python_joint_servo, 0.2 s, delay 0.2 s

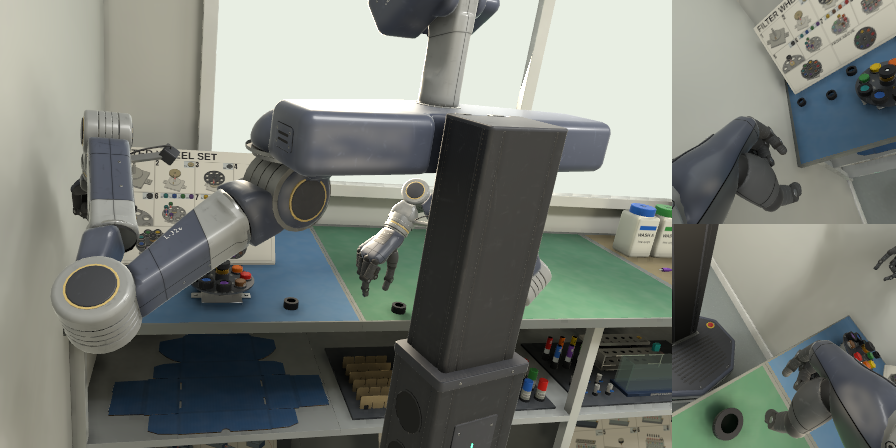R joints 67 40 -78 106 79 -100 -70, 341 -156 58, 1 0 -100, -25 97 0, 32, tips 15 15 124, 14 79 125, 7 44 74, -10 40 66, -21 39 59. L joints 102 69 -65 115 76 -84 5, 373 420 216, 0 0 -100, -100 0 0, 26, tips 15 -18 125, 15 -75 125, 7 -43 74, -10 -40 66, -22 -39 60. Torso joints 612. Base. Camera -666 556 613, 82 -48 -32, -47 -88 11
right.servo_j([1.172, 0.693, -1.366, 1.858, 1.372, -1.739, -1.224])
right.gripper.move(0.032)
right.move_thumb(0.015, 0.015, 0.124)
right.move_index(0.014, 0.079, 0.125)
right.move_middle(0.007, 0.044, 0.074)
right.move_ring(-0.010, 0.040, 0.066)
right.move_little(-0.021, 0.039, 0.059)
left.servo_j([1.777, 1.204, -1.126, 2.009, 1.325, -1.471, 0.083])
left.gripper.move(0.026)
left.move_thumb(0.015, -0.018, 0.125)
left.move_index(0.015, -0.075, 0.125)
left.move_middle(0.007, -0.043, 0.074)
left.move_ring(-0.010, -0.040, 0.066)
left.move_little(-0.022, -0.039, 0.060)
torso.move(0.612)
base.move(0.000, 0.000, 0.000)

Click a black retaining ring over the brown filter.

right.servo_j([1.468, 0.743, -1.512, 1.861, 1.423, -1.717, -1.346])
right.move_little(-0.022, 0.040, 0.059)
left.servo_j([1.775, 1.204, -1.128, 2.008, 1.323, -1.470, 0.083])
left.move_thumb(0.015, -0.019, 0.125)
left.move_middle(0.007, -0.044, 0.074)
left.move_little(-0.021, -0.039, 0.059)
